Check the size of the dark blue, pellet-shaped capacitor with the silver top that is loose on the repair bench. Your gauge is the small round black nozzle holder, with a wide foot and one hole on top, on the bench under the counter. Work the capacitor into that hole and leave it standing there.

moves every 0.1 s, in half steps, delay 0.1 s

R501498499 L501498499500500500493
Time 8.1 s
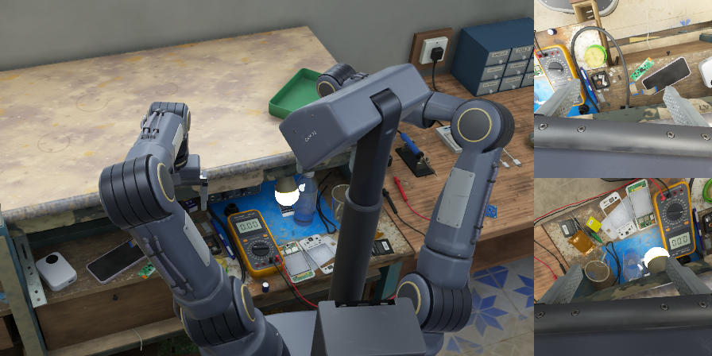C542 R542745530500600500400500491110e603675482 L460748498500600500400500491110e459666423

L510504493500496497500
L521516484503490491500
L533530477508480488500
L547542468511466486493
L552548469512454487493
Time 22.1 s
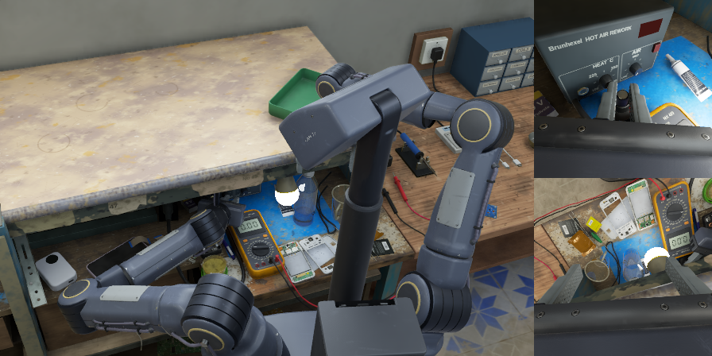C542 R542745530500600500400500491110e603675482 L488799559522543587597500476015e416782457

L500516497
L501512499
L501508499
hold
hold
L501502499
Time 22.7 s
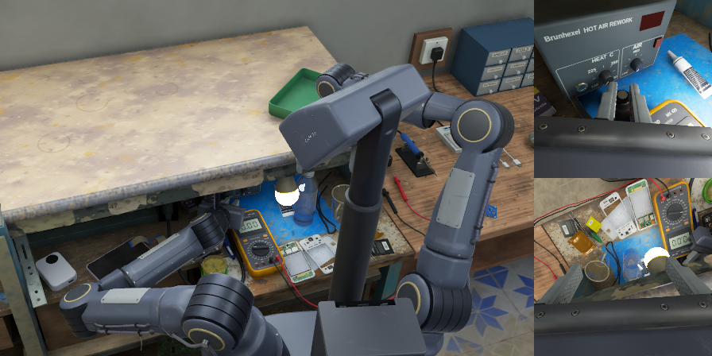C542 R542745530500600500400500491110e603675482 L488801559522543588597501476015e417784456

L501500499500500500500
L501498499
L501498499500500500510
L501498499500500500505
hold
hold
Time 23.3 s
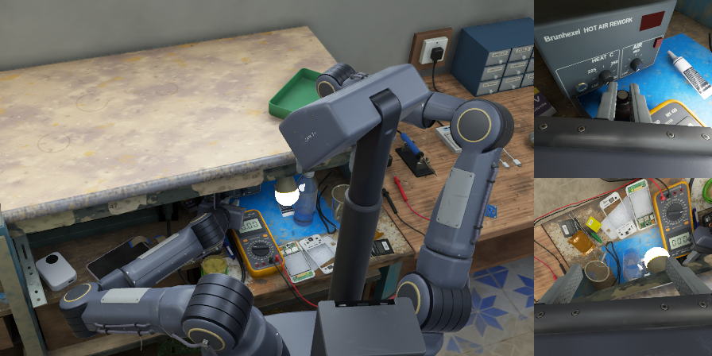C542 R542745530500600500400500491110e603675482 L488801559522543588597500476015e417784456

L501498499
L500490497
L500484497
hold
L501494499
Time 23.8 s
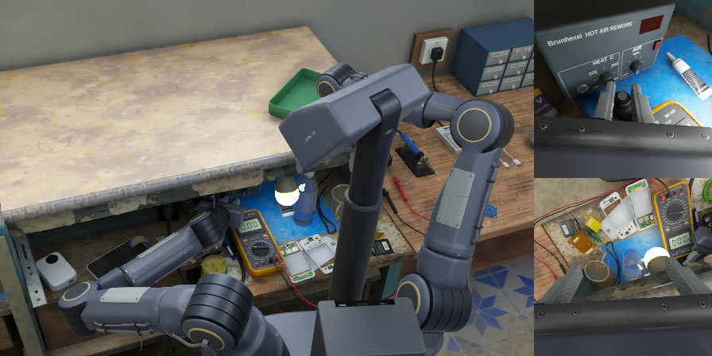C542 R542745530500600500400500491110e603675482 L488799559522543588597500476020e417783457

hold
L501498499501500499493
hold
hold
L501498499500500500494
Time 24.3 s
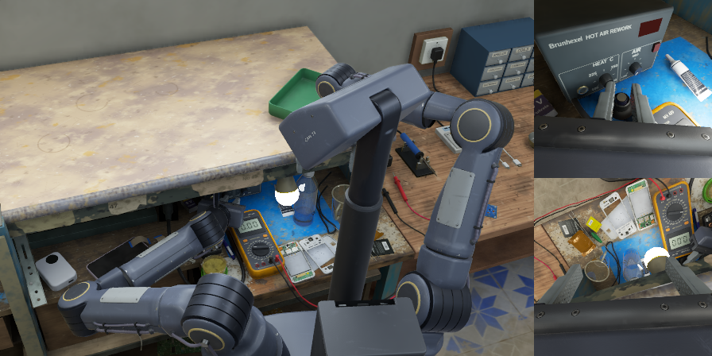C542 R542745530500600500400500491110e603675482 L488799559522542588597500476015e417783456

hold
L501498499500500500497
hold
hold
L501500499
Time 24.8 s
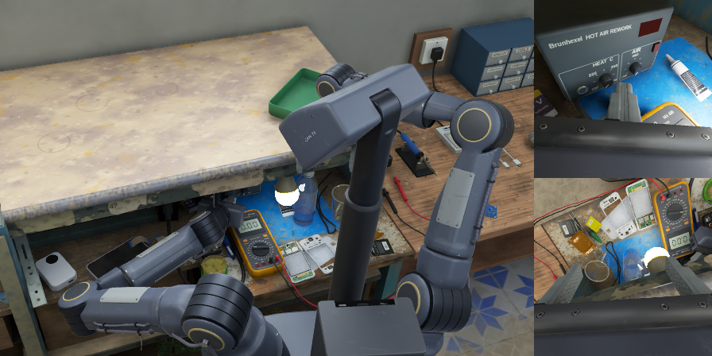C542 R542745530500600500400500491110e603675482 L488799559522542588597500476000e417783456

L501504499
L500506497499500501500
L500510497
L500514497
L499516499497498500500
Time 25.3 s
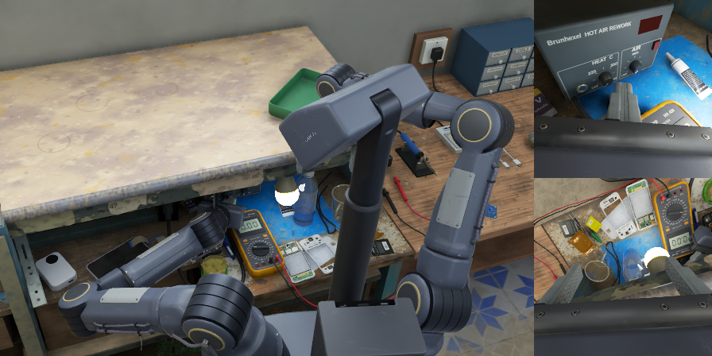C542 R542745530500600500400500491110e603675482 L488800558522542588597500476000e417783456

L500514500
L501512499496500502500
hold
L499512499
hold
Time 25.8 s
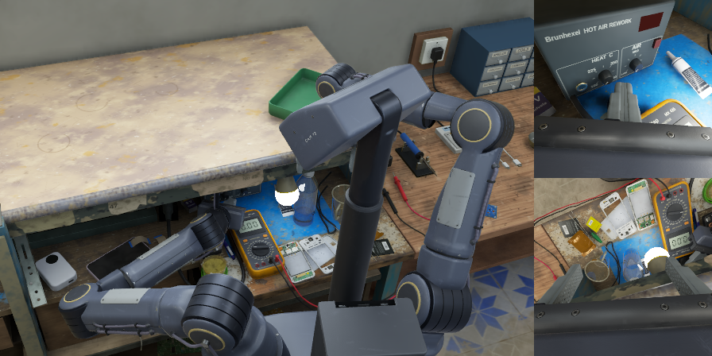C542 R542745530500600500400500491110e603675482 L488800559522542588597500476000e417784456

L499508499
L501502499500500500500
L503496500
L501492499
L501488496500500497520
L500488494500504492500
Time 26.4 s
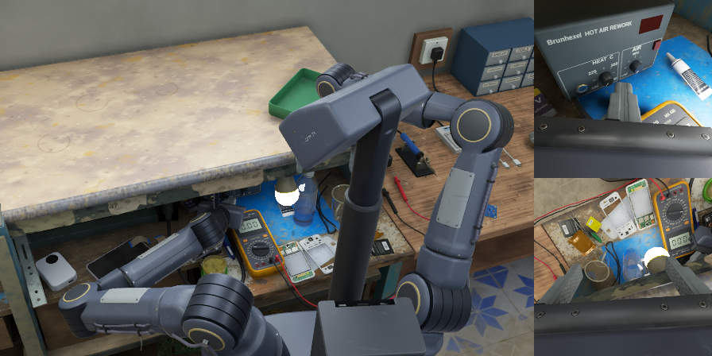C542 R542745530500600500400500491110e603675482 L488800559522542588597500476000e417784456

L497486494500508483500
L496480493501512476500
L496474490502514472500
L497472489505514469500
L497474486506514467500
